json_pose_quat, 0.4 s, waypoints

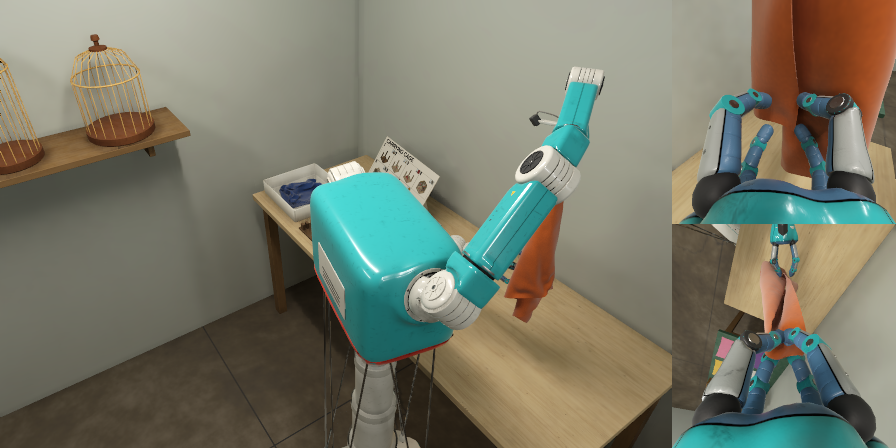R 480 -33 707, 1 1 -100, 100 -9 1, 0, tips 0 -7 123, 6 0 125, 0 6 125, -8 0 125. L 470 -7 346, 69 -72 -5, -50 -53 69, 40, tips 0 27 123, 26 0 123, 0 -27 123, -26 0 123. Base. Camera -420 -893 1353, 26 76 -59, 94 -34 -2
{"right": {"position": [0.480, -0.033, 0.707], "rotation": [0.001, 0.737, 0.676, 0.006], "gripper": 0.000, "thumb": [0.000, -0.007, 0.123], "index": [0.006, 0.000, 0.125], "middle": [0.000, 0.006, 0.125], "ring": [-0.008, 0.000, 0.125]}, "left": {"position": [0.470, -0.007, 0.346], "rotation": [0.487, 0.724, -0.019, 0.489], "gripper": 0.040, "thumb": [0.000, 0.027, 0.123], "index": [0.026, 0.000, 0.123], "middle": [0.000, -0.027, 0.123], "ring": [-0.026, 0.000, 0.123]}, "base": [0.000, 0.000, 0.000]}

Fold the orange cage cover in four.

{"right": {"position": [0.481, -0.034, 0.707], "thumb": [0.000, 0.015, 0.107], "index": [-0.027, 0.000, 0.095], "middle": [0.000, -0.029, 0.096], "ring": [0.027, 0.000, 0.096]}}
